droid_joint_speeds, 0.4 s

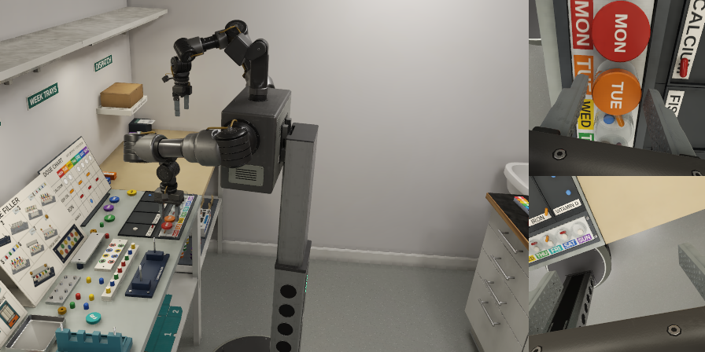R joints -34 136 29 103 -66 32 135, 484 -446 1287, 0 0 -100, 0 -100 0, 110. L joints 79 -12 -114 84 -68 -9 94, 408 -60 948, 0 0 -100, 100 -4 0, 53. Torso joints 924. Base. Camera -251 1592 1932, 15 -90 -41, -98 -19 5

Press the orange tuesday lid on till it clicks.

[0.00, 0.00, 0.00, 0.00, 0.00, 0.00, 0.00, 0.00, 0.04, 0.01, 0.04, 0.05, -0.04, 0.02, 0.04, 0.52, 0.000, 0.000, 0.000, 0.000]
